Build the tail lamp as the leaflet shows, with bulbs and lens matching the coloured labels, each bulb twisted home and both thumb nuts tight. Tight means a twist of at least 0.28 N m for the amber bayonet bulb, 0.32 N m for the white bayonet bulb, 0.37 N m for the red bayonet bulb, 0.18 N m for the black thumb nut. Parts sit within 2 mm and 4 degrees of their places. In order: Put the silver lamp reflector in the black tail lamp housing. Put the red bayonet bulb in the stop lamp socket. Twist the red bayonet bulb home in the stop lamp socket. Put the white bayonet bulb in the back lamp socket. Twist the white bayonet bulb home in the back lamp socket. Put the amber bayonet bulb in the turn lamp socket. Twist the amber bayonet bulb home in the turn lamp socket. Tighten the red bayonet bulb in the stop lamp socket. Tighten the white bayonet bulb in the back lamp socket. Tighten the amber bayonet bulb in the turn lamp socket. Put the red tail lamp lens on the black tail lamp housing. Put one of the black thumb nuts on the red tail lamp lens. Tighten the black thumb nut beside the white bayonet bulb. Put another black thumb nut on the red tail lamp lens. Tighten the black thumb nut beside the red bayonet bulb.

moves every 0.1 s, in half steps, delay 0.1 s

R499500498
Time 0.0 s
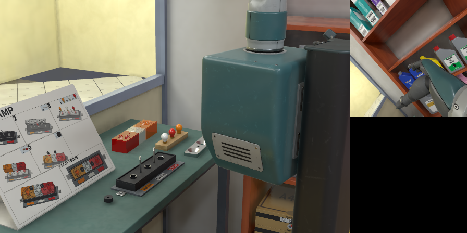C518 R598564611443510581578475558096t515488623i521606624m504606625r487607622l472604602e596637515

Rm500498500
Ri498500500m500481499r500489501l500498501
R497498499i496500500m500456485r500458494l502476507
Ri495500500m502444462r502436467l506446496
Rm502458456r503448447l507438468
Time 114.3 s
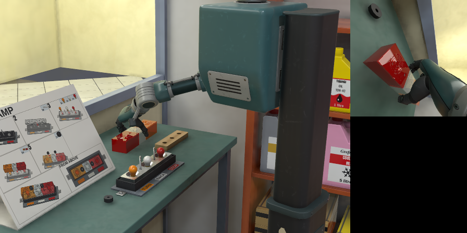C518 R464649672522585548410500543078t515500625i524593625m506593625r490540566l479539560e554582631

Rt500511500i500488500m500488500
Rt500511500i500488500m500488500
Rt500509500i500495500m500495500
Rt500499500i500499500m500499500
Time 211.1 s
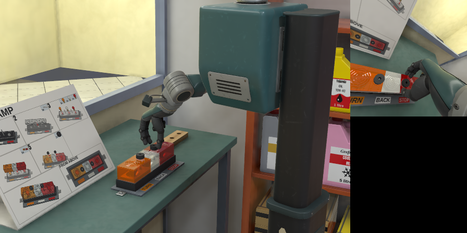C518 R484632606500600500434500575039t515520624i524574626m507574626r490540566l478539559e572587630

R520438539518464509500t500485500i499515500m500515500
R532454562530462514500
R540468581536462517500
R544480590540464520500
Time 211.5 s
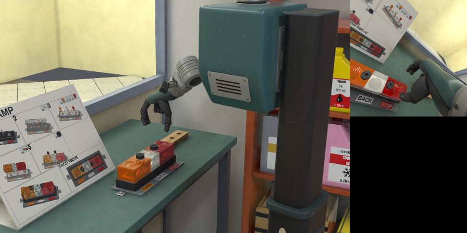C518 R487620615492599513418486555066t515507624i524588626m507588626r490540566l478539559e585574635

R544486588541466522500
R539490579538468521500
R531494560528476515500
R521496541519484510500
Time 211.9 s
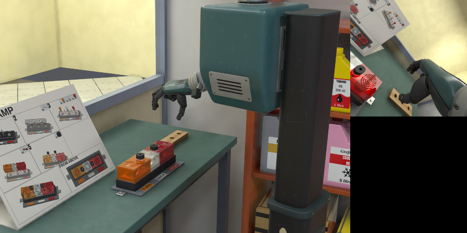C518 R496616635471589537411461525070t515504624i523589626m507589626r490540566l478539559e608559632

R511498521510490506500
R504498507504496503500
hold
hold
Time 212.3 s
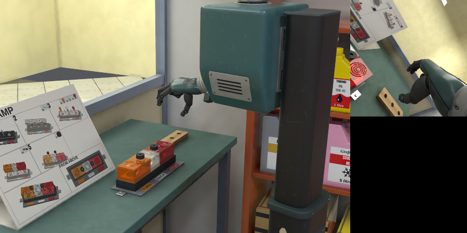C518 R498615642464583542412455513070t515504624i523589626m507589626r490540566l478539559e613554630

hold
hold
hold
hold
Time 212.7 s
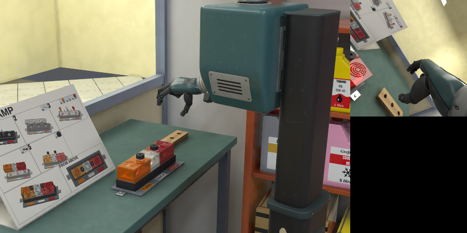C518 R498615642464583542412455514070t515504624i523589626m507589626r490540566l478539559e613554630

hold
hold
hold
hold
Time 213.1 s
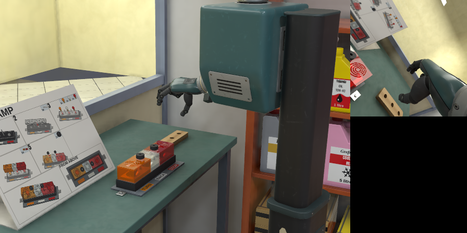C518 R498615642464583542412455514070t515504624i523589626m507589626r490540566l478539559e613554630

done
